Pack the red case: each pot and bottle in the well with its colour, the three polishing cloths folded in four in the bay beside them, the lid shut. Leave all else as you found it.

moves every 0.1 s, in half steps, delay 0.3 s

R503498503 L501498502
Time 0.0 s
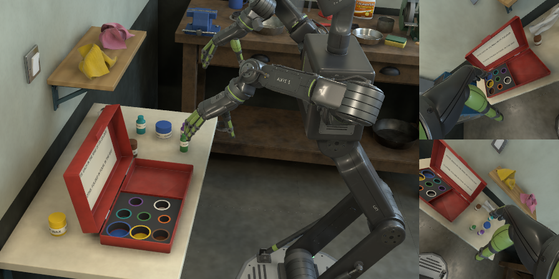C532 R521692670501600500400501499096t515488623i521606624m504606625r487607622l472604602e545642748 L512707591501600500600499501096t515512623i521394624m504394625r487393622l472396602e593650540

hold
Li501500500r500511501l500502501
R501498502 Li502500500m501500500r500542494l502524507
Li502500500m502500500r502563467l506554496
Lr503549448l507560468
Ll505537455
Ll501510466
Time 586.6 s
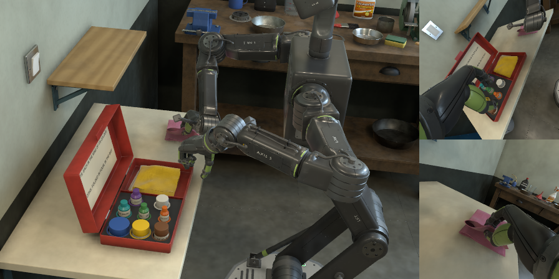C532 R491773699466587534499463593000t516542622i523557625m506555624r490542557l478542552e513698719 L503727577494600506571509430041t515481624i523426625m506425625r490460566l479461560e588688520

R501496498t500495500i500505500m500505500r500500502l500500502
R501496498t500497500
R501496496t500495500i500504500m500504500l500500502
R501496496
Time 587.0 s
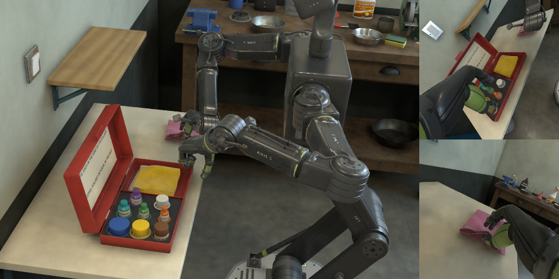C532 R491772698466587534499463593019t515530624i524564626m506564625r490540565l479540557e512697718 L503727577494600506571509430041t515481624i523426625m506425625r490460566l479461560e588688520

R503496497t500495500i500504500m500504500l500499501
R503496497t500497500
R501496496500500500500t500496500i500505500m500505500
R501496498
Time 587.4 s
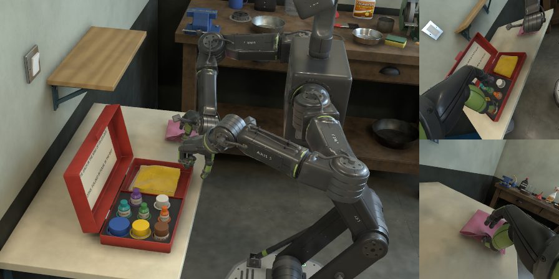C532 R491772697466587535499463593028t515525624i524568625m506568625r490540566l478540559e512697717 L503727577494600506571509430041t515481624i523426625m506425625r490460566l479461560e588688520

R501496498t500495500i500504500m500505500
R501496496i500503500m500503500e499496489
R501494496t500495500i500504500m500504500e498490491
R502490499
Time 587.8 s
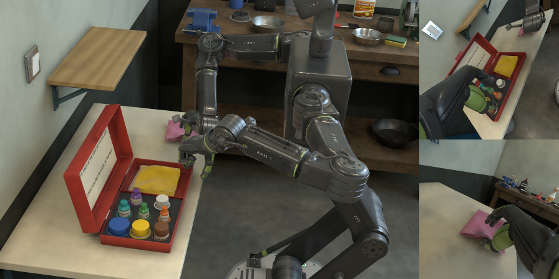C532 R491771697466587535499463593037t515521624i524573625m506573625r490540566l478539559e512697716 L503727577494600506571509430041t515481624i523426625m506425625r490460566l479461560e588688520

R504486501498500499500t500496500i500504500m500504500
R501482502496500501500
R501480504494500500500t501496500i500504500m500504500
R501476504492500500500e500472508
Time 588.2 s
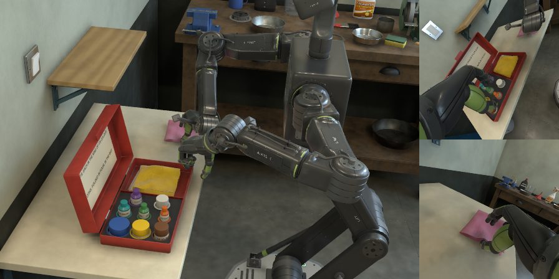C532 R491770695466587535499463593047t514516624i524578625m506578625r490540566l478539559e512696715 L503727577494600506571509430041t515481624i523426625m506425625r490460566l479461560e588688520

R503474505492500500500t500496500i500504500m500504500e501466511
R503474505494500500500t500497500
R503476505494500500500
R503480505
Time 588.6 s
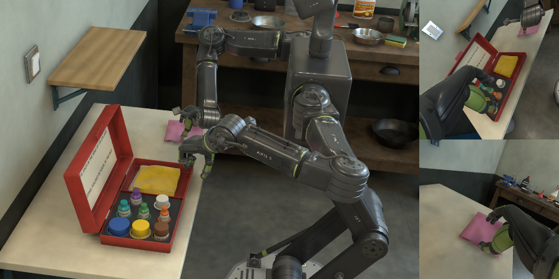C532 R491765696466589530499468595055t515512624i524582625m506582625r490540566l478539559e512691718 L503727577494600506571509430041t515481624i523426625m506425625r490460566l479461560e588688520

R503484505496500499500
R501488502e501484502
R501492502498500499500e501484498
Re500492494
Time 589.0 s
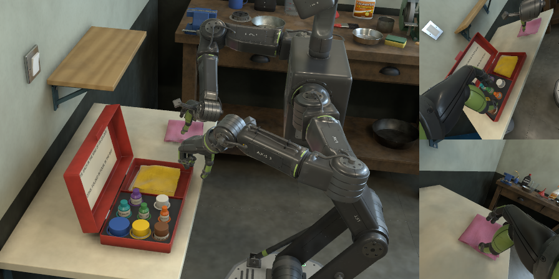C532 R491761696466590527499471596060t515509624i524584625m507585625r490540566l478539559e513687721 L503727577494600506571509430041t515481624i523426625m506425625r490460566l479461560e588688520

hold
hold
hold
R502498507t500497500i500503500m500503500
